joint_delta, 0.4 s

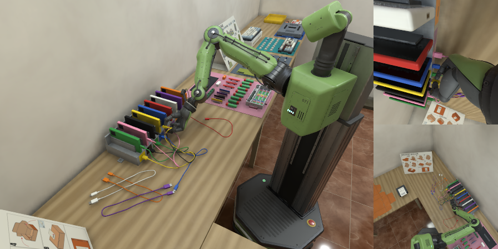R joints -36 115 124 -30 -62, 543 -359 88, 100 2 -1, -2 7 -100, 2, tips 18 33 107, 18 56 108, 7 45 62, -10 43 55. Torso joints 548. Base. Camera 895 421 789, -40 -66 -63, -84 54 -2

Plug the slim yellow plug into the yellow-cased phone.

R493522483529516498t500506497i502492495m500500500r500500500 T502
